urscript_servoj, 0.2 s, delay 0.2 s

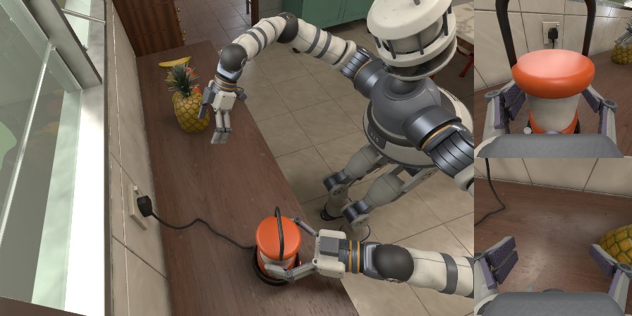R joints 148 25 71 69 -75 -70 33, 620 -133 146, 48 13 -87, 17 -98 -5, 120. L joints 146 77 59 112 -78 -9 -7, 565 255 127, 81 -54 -23, -55 -83 0, 100. Torso joints 344. Camera 663 434 716, -13 -60 -79, -95 31 -8
servoj([2.5917, 0.4310, 1.2459, 1.2020, -1.3164, -1.2193, 0.5843]) # right
rq_move(0) # right
servoj([2.5516, 1.3518, 1.0300, 1.9518, -1.3674, -0.1508, -0.1245]) # left
rq_move(43) # left
set_torso([0.344])

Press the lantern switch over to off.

servoj([2.5927, 0.4314, 1.2460, 1.2030, -1.3164, -1.2196, 0.5851]) # right
servoj([2.5595, 1.3822, 1.0401, 1.9706, -1.3504, -0.1755, -0.1479]) # left
rq_move(1) # left
